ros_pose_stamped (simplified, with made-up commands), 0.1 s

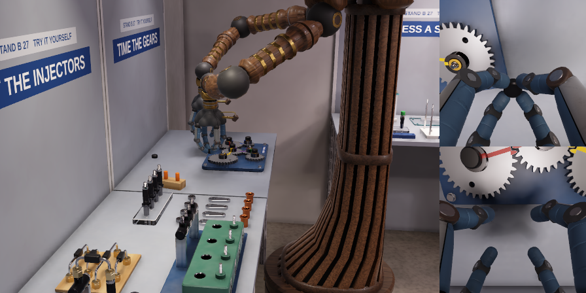R 594 -110 110, -1 0 -100, 70 71 -1, 77, tips 0 -48 179, 48 0 179, 0 49 179, -49 0 179. L 526 142 101, 0 0 -100, -58 81 0, 20, tips 0 20 177, 20 0 177, 0 -20 177, -20 0 176. Base. Camera 162 2208 742, 15 -95 -29, -99 -15 0
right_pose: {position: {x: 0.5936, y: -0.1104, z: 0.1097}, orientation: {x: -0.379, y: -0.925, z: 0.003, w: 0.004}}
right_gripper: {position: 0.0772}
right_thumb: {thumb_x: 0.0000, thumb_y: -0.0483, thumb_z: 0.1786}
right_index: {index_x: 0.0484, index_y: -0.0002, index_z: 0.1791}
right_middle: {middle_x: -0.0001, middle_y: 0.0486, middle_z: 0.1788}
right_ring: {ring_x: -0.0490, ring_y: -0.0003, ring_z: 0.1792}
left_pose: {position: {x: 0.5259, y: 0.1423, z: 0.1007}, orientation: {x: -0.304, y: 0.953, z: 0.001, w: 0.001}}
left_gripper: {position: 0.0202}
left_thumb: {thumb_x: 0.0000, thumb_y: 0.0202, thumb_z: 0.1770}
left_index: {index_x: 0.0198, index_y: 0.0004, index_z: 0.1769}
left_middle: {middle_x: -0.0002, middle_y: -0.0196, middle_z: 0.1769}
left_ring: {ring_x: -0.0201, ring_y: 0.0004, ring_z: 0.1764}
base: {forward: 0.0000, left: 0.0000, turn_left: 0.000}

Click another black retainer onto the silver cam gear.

right_pose: {position: {x: 0.6539, y: -0.0848, z: 0.1088}, orientation: {x: -0.379, y: -0.925, z: 0.000, w: 0.000}}
right_gripper: {position: 0.0775}
right_thumb: {thumb_x: 0.0000, thumb_y: -0.0483, thumb_z: 0.1785}
right_index: {index_x: 0.0485, index_y: 0.0001, index_z: 0.1787}
right_middle: {middle_x: 0.0000, middle_y: 0.0488, middle_z: 0.1788}
right_ring: {ring_x: -0.0489, ring_y: 0.0004, ring_z: 0.1784}
left_pose: {position: {x: 0.5117, y: 0.1068, z: 0.1002}, orientation: {x: -0.304, y: 0.953, z: 0.000, w: 0.000}}
left_gripper: {position: 0.0056}
left_thumb: {thumb_x: 0.0000, thumb_y: -0.0025, thumb_z: 0.1635}
left_index: {index_x: -0.0133, index_y: 0.0018, index_z: 0.1539}
left_middle: {middle_x: 0.0005, middle_y: 0.0135, middle_z: 0.1545}
left_ring: {ring_x: 0.0118, ring_y: -0.0004, ring_z: 0.1551}
base: {forward: 0.0000, left: 0.0001, turn_left: 0.000}
